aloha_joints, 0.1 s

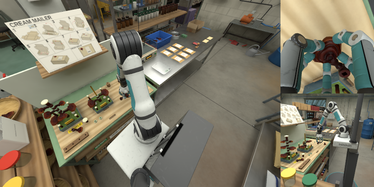R joints 24 28 124 -1 28 -107, 452 -174 88, 0 -1 -100, 10 100 -1, 36, tips 0 -22 144, 31 -13 147, 17 23 146, -17 22 146, -30 -13 147. Torso joints 720. Base. Camera -9 131 856, 39 -43 -81, -74 -67 0
[0.414, 0.494, 2.158, -0.015, 0.483, -1.872, 0.23, 0.000, -0.022, 0.144, 0.031, -0.013, 0.147, 0.017, 0.023, 0.146, -0.017, 0.022, 0.146, -0.030, -0.013, 0.147, 0.720, 0.000, 0.000, 0.000]

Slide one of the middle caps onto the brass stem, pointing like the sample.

[0.343, 0.381, 2.164, -0.014, 0.595, -1.532, 0.13, 0.000, -0.021, 0.143, 0.018, -0.006, 0.142, 0.010, 0.014, 0.142, -0.010, 0.013, 0.142, -0.018, -0.005, 0.142, 0.720, 0.000, 0.000, 0.000]
